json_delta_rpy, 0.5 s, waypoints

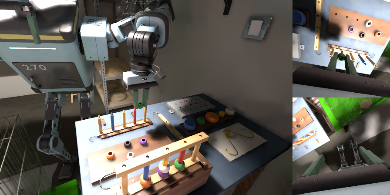R 362 47 1080, 0 0 -100, 0 -100 0, 110. L 432 415 879, 1 1 -100, 27 -96 0, 24. Base. Camera 867 341 1153, -85 19 -48, 18 98 5

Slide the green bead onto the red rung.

{"right": {"position": {"x": 0.4, "y": 0.1, "z": -0.1}}, "left": {"position": {"x": -20.6, "y": -15.5, "z": -9.2}, "rotation": {"roll": -0.2, "pitch": 0.3, "yaw": 0.0}, "grip": 0.19}, "base": {"forward": 0.1, "left": -0.2, "turn_left": 0.0}}
